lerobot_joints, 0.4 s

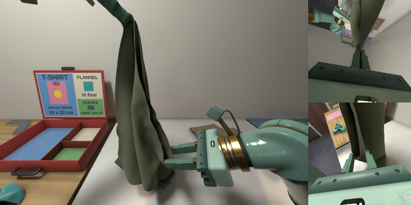R joints 61 34 -27 142 -134 95 -16, 423 -47 242, 32 81 -50, 93 -36 1, 33. L joints 140 27 -66 66 164 -110 19, 501 63 556, 13 -75 -65, 99 17 0, 4. Torso joints 201. Base. Head 0 24. Camera 222 0 487, 91 0 -41, 0 -100 0
{"right_j1.pos": 61.0, "right_j2.pos": 34.4, "right_j3.pos": -26.7, "right_j4.pos": 142.1, "right_j5.pos": -134.3, "right_j6.pos": 95.3, "right_j7.pos": -15.8, "right_grip.pos": 30, "left_j1.pos": 139.8, "left_j2.pos": 26.8, "left_j3.pos": -65.7, "left_j4.pos": 66.0, "left_j5.pos": 164.3, "left_j6.pos": -109.7, "left_j7.pos": 18.5, "left_grip.pos": 3, "t1.pos": 200.7, "forward.pos": 0.0, "left.pos": 0.0, "turn_left.pos": 0.0, "pan.pos": 0.0, "tilt.pos": 24.2}

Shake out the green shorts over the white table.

{"right_j1.pos": 60.5, "right_j2.pos": 34.4, "right_j3.pos": -26.3, "right_j4.pos": 142.3, "right_j5.pos": -134.2, "right_j6.pos": 94.9, "right_j7.pos": -15.8, "right_grip.pos": 60, "left_j1.pos": 139.8, "left_j2.pos": 26.8, "left_j3.pos": -65.7, "left_j4.pos": 66.0, "left_j5.pos": 164.3, "left_j6.pos": -109.7, "left_j7.pos": 18.5, "left_grip.pos": 5, "t1.pos": 200.7, "forward.pos": 0.0, "left.pos": 0.1, "turn_left.pos": 0.0, "pan.pos": 0.0, "tilt.pos": 24.2}
